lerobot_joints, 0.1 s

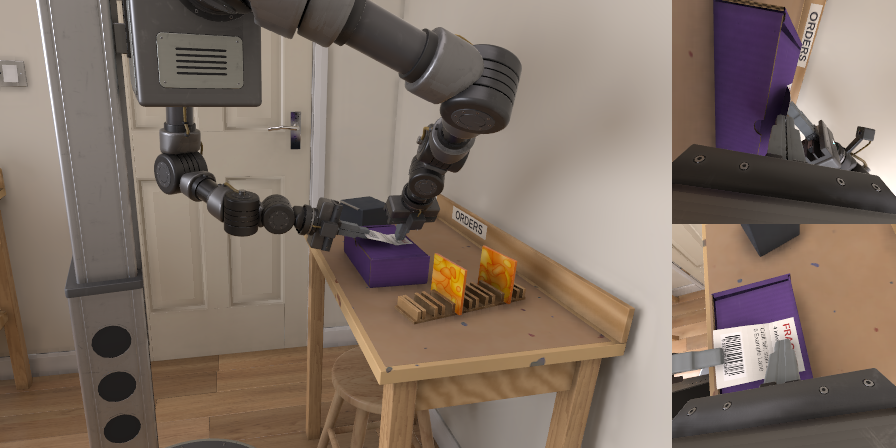R joints 69 15 -111 81 -27 -6 -111, 515 20 883, 10 56 -82, 99 -16 0, 0. L joints -5 9 -63 95 54 -11 -85, 427 43 889, 95 -16 -25, 25 -4 97, 0. Torso joints 892. Base. Camera -64 -917 1260, 38 87 -31, 92 -39 4
{"right_j1.pos": 68.7, "right_j2.pos": 15.0, "right_j3.pos": -110.6, "right_j4.pos": 81.4, "right_j5.pos": -27.3, "right_j6.pos": -5.6, "right_j7.pos": -111.4, "right_grip.pos": 0, "left_j1.pos": -4.7, "left_j2.pos": 9.4, "left_j3.pos": -63.5, "left_j4.pos": 94.9, "left_j5.pos": 53.6, "left_j6.pos": -11.5, "left_j7.pos": -85.4, "left_grip.pos": 0, "t1.pos": 892.4, "forward.pos": 0.0, "left.pos": 0.0, "turn_left.pos": 0.0}

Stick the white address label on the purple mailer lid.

{"right_j1.pos": 68.4, "right_j2.pos": 14.8, "right_j3.pos": -110.7, "right_j4.pos": 81.0, "right_j5.pos": -27.1, "right_j6.pos": -5.5, "right_j7.pos": -111.7, "right_grip.pos": 0, "left_j1.pos": -4.7, "left_j2.pos": 9.3, "left_j3.pos": -63.5, "left_j4.pos": 95.0, "left_j5.pos": 53.6, "left_j6.pos": -11.5, "left_j7.pos": -85.5, "left_grip.pos": 14, "t1.pos": 892.1, "forward.pos": 0.1, "left.pos": 0.0, "turn_left.pos": 0.0}
